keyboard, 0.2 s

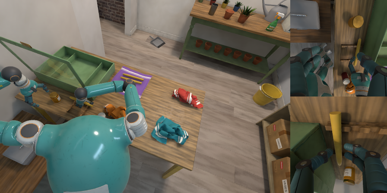R -374 956 604, -26 90 34, -35 24 -91, 25, tips 0 -21 145, 12 20 146, -12 21 147. L -552 787 510, 5 99 13, 35 -14 92, 84, tips 0 52 146, 12 -50 147, -12 -50 147. Base. Camera 1021, 8 81 58, 100 -9 0

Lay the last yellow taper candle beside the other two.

R> a1 f3 w1 x1 L> x1
